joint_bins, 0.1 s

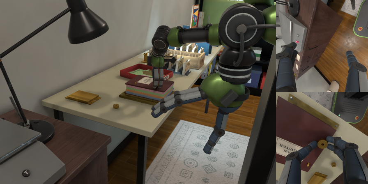R joints 27 -22 102 -34 -58 -117, 290 -368 892, -1 1 -100, -22 97 1, 23, tips 0 -21 145, 12 20 146, -12 20 146. L joints -14 -49 136 1 -91 14, 232 219 1014, 59 -1 -81, -81 0 -59, 126, tips 0 75 145, 12 -74 147, -12 -74 147. Torso joints 826. Base. Camera 306 674 1286, 6 -92 -39, -100 -8 3

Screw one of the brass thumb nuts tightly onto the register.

137 127 129 159 140 75 39 128 126 128 128 130 128 128 130 128 128 128 128 128 128 128 255 128 128 128 128 128 128 128 128 128 128 128 128 128
